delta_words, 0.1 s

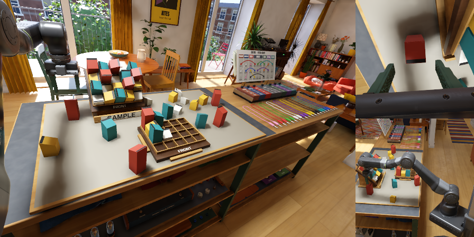R -442 346 711, 1 100 0, 93 -1 36, 72. Base. Camera 515, 7 51 85, 99 -14 0

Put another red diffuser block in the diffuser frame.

R left 6 down 7 away 9 tipaway 0
